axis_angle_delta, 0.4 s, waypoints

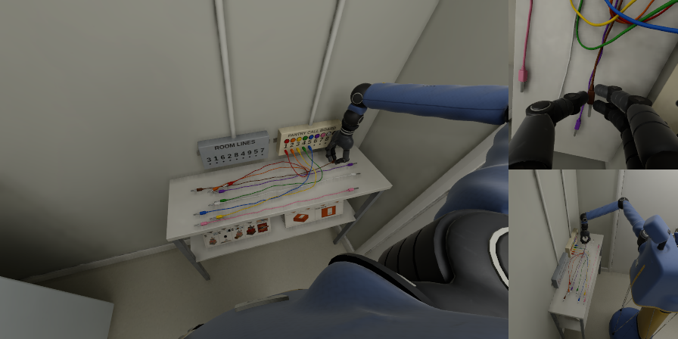R 629 -704 75, 1 -1 -100, 99 11 1, 7, tips 0 -19 175, 15 11 178, -15 10 177. Base. Head -22 48. Camera 128 -40 792, 62 -25 -75, -37 -93 0

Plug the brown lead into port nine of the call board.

position: -0.4 -0.3 2.8; rotation: -0.03 0.00 1.00 26.8; gripper: 0.0; thumb: 0.0 1.7 -0.7; index: 0.0 -1.4 -0.6; middle: 0.0 -1.3 -0.6
base: 0.0 0.0 0.0
